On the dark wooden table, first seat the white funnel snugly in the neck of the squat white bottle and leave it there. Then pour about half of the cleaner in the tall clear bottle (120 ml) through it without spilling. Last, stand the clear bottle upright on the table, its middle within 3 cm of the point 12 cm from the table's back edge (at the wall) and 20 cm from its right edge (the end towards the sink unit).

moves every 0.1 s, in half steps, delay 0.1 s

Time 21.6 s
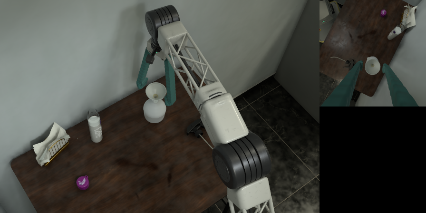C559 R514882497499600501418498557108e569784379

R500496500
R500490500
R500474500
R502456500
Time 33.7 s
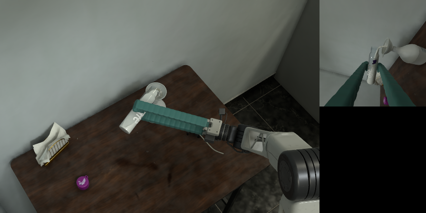C559 R496873471405505530509599513048e606765362

hold
R500498500498500502500
hold
R500496500
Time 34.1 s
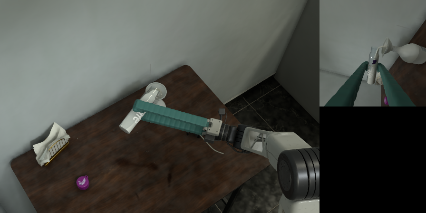C559 R496873471405504530508599512048e606765362

R500496500498500502500
hold
R500498500498500502500
hold
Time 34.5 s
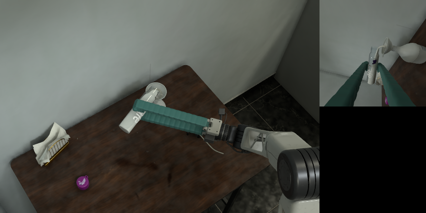C559 R496872471405504530507599511048e606766363

hold
R500498500498500502500
hold
R502496500498500502500
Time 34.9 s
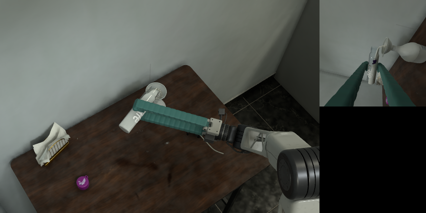C559 R496872471405503530506599509048e606766363

hold
hold
R500498500498500500500
R500498500498500502500
